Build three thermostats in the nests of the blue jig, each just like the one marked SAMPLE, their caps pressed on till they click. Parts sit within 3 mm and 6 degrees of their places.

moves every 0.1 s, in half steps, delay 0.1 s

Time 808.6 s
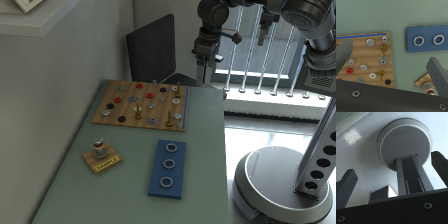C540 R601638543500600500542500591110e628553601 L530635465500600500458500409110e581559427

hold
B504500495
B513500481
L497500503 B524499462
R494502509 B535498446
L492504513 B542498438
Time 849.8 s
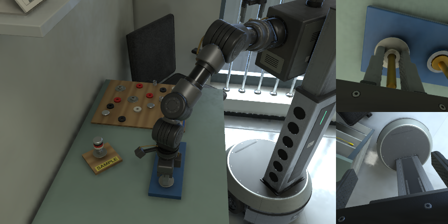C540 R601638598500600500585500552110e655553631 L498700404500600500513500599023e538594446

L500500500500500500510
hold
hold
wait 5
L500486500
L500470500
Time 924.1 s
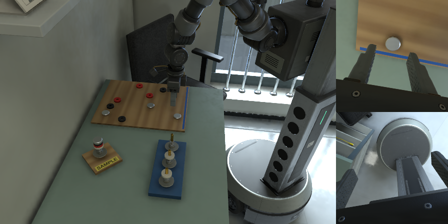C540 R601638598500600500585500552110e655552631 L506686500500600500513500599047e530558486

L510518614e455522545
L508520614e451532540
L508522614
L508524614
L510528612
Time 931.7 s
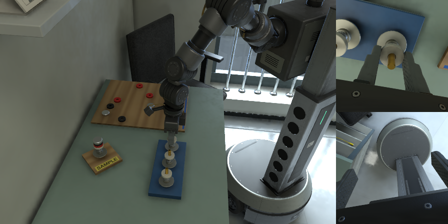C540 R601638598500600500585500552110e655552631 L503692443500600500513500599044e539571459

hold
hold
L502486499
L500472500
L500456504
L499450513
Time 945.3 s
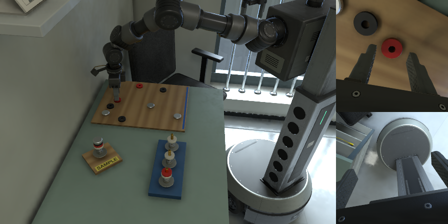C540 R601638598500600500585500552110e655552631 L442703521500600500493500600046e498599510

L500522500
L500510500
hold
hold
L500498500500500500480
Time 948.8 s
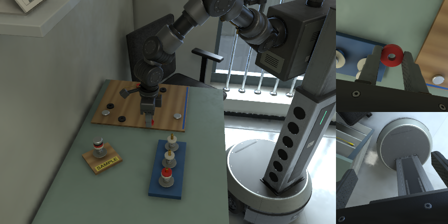C540 R601638598500600500585500552110e655552631 L487680447499600500509500600031e534567467

L555474402
L553476408499504498500
L550478415499504498500
L538484437
L524488461500502500500
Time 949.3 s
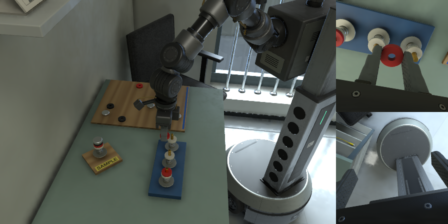C540 R601638598500600500585500552110e655552631 L498674427500600500512500599031e542565461

L513494482
L504498494
hold
hold
L500512500
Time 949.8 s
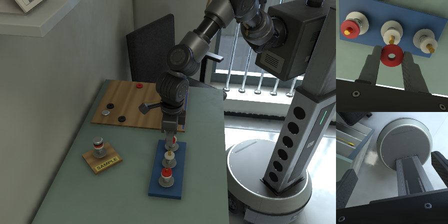C540 R601638598500600500585500552110e655552631 L501674423500600500513500599031e543565460

L500526500
L500544500
L500550500
L500544500
L502530499
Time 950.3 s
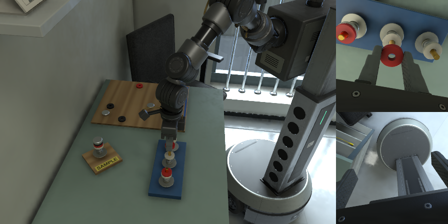C540 R601638598500600500585500552110e655552631 L501683423500600500513500599031e541571457

L500524500
L502524499
L500526500
L500526500
hold
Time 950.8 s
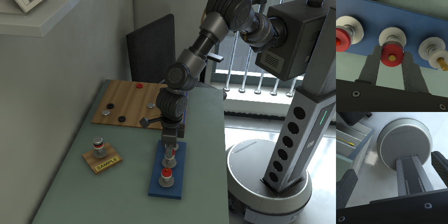C540 R601638598500600500585500552110e655552631 L501689423500600500513500599031e539575455

hold
hold
L500500500500500500512
hold
hold
hold
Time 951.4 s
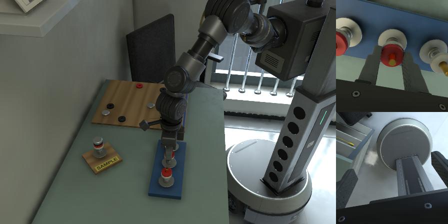C540 R601638598500600500585500552110e655552631 L500690423500600500513500599040e539576455

hold
hold
L503486501
L501472502500500500503
L498456511
L493452528
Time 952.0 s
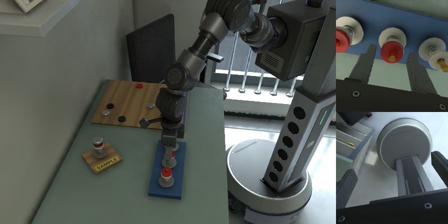C540 R601638598500600500585500552110e655552631 L500684424500600500513500599046e540573457

L486458561
L476472590
L470488609
L470496614500500500500
L471502616
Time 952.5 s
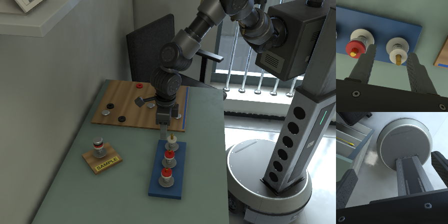C540 R601638598500600500585500552110e655552631 L495680445500600500513500599046e538564466

L471504616
L469508616
L471510616
L469512618e463504544
L471512616
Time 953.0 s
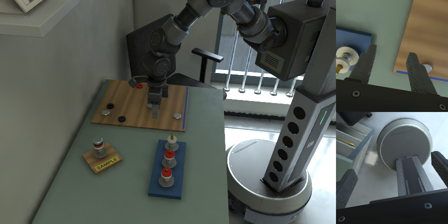C540 R601638598500600500585500552110e655552631 L487682474500600500513500599046e531563476

L471514616
L471516616
L470518614
L469518612
L471520616
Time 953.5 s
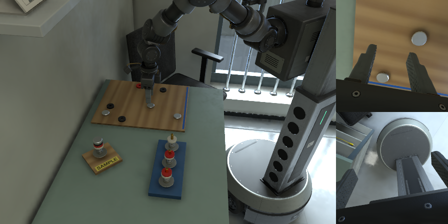C540 R601638598500600500585500552110e655552631 L478686504500600500513500599046e520568487

L470520614e454528564
L469522616
L470522614
L472526613
L472528613
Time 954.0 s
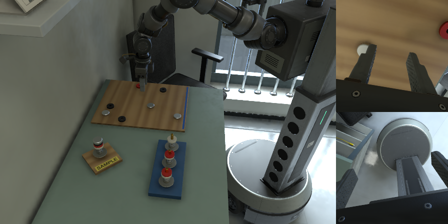C540 R601638598500600500585500552110e655552631 L471691530500600500513500599046e509576504

L473530606
L475532593
L482530566
L489524540
L496512517
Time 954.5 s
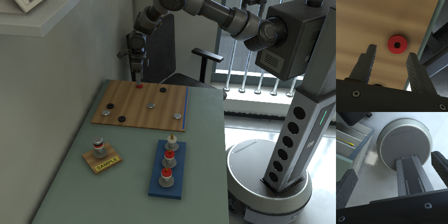C540 R601638598500600500585500552110e655552631 L466699550500600499513500599046e503584521

hold
hold
hold
L500500500
L500508500
L500520500
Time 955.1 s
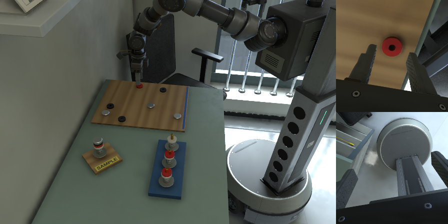C540 R601638598500600500585500552110e655552631 L466700550500600500513500599046e503585521

L500530500
L500532500
L502528499
L502516499
L501506502
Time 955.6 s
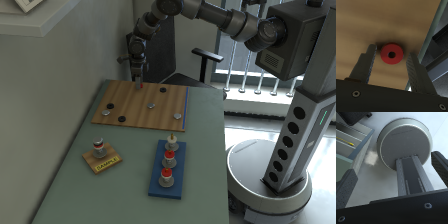C540 R601638598500600500585500552110e655552631 L466706550500600500513500599046e501590522

hold
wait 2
L500498500500500500480
hold
hold
L502500499
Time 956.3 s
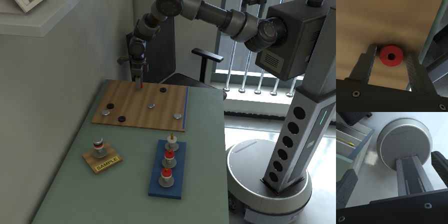C540 R601638598500600500585500552110e655552631 L466706550500600500513500599033e501590523

hold
hold
L500500500500500500493
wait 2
L504490492
L508480480
L515468454e513466461
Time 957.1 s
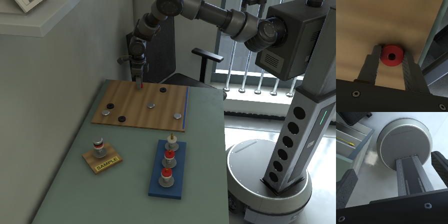C540 R601638598500600500585500552110e655552631 L467704548500600500513500599032e501588521

L525462429
L532458409
L535462399
L536464395
L537466394
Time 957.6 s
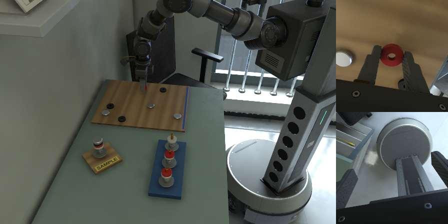C540 R601638598500600500585500552110e655552631 L474696527500600501513499599032e508578501

L537466392e546456434
L537468392
L537468392
L537470394
L537470392
